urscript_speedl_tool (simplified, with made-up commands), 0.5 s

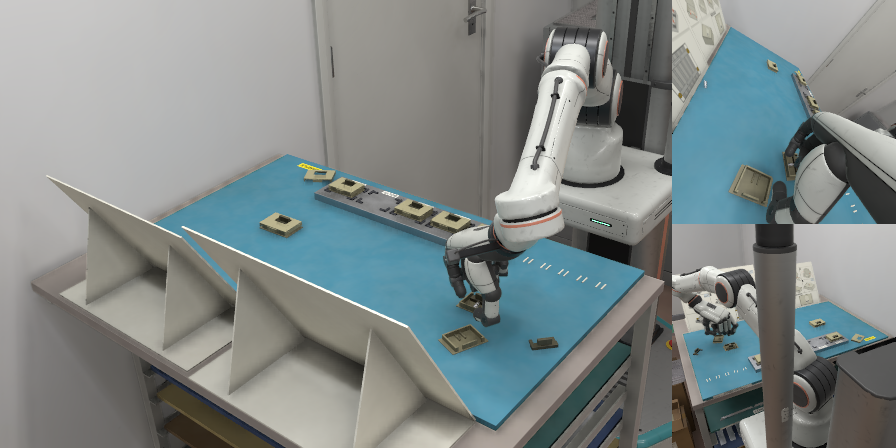R 169 854 1178, -1 100 3, -31 -3 95, 30, tips 23 31 156, 23 102 158, 9 62 105, -14 57 94, -31 55 84. Base. Camera 904, -4 50 87, 100 7 0

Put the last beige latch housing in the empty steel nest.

speedl(in_tool([0.029, -0.042, 0.021, 0.00, 0.00, -0.19]), a=5)
rq_move(198)
set_thumb([0.000, 0.000, 0.000])
set_index([0.000, 0.000, 0.000])
set_middle([0.000, 0.000, 0.000])
set_ring([0.000, 0.000, 0.000])
set_little([0.000, 0.000, 0.000])
set_base([0.000, 0.000, 0.000])
